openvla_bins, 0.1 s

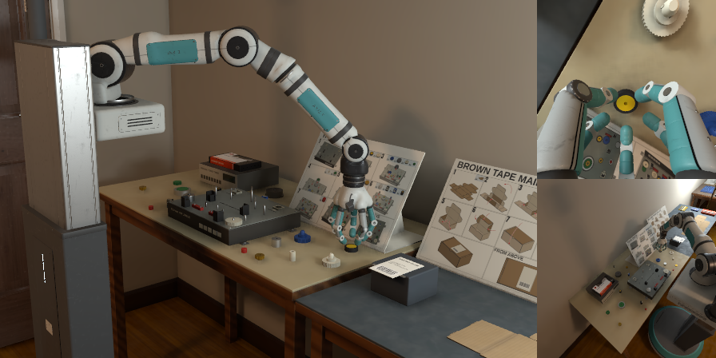R 230 160 1866, -1 96 27, -41 -25 88, 47, tips 0 -32 146, 30 -10 146, 18 25 146, -19 26 146, -30 -10 146. Base. Camera 1484, 0 -96 -26

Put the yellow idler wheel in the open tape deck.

128 134 129 128 128 128 71 128 129 128 125 129 127 127 126 127 129 126 127 131 129 127 128 128 128
